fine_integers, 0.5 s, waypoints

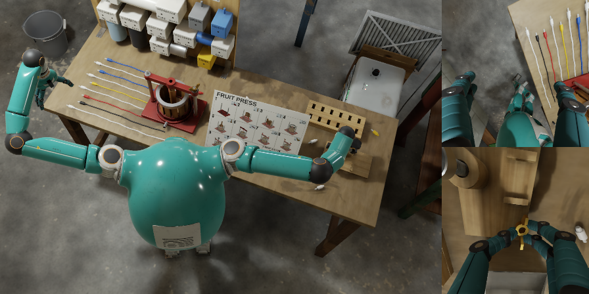R 132 -695 39, 0 1 -100, -97 26 0, 6, tips 0 -4 144, 12 25 147, -12 15 145. L 361 469 315, 1 0 -100, 64 -77 1, 126, tips 0 75 145, 12 -74 147, -12 -74 147. Base. Camera -621 -98 1771, 44 -5 -90, -7 -100 3
13185,-69476,3886,-19083,24813,129,642,0,-387,14350,1152,2469,14651,-1151,1462,14488,36067,46937,31511,29460,10723,187,12610,0,7514,14545,1151,-7404,14655,-1152,-7404,14655,0,0,0

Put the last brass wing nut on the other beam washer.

17013,-68523,8747,-21700,22651,232,0,0,1708,12999,1151,-205,13649,-1152,6,13877,36083,46932,31502,29464,10720,177,12610,0,7514,14544,1151,-7404,14655,-1151,-7404,14655,0,-5,-2
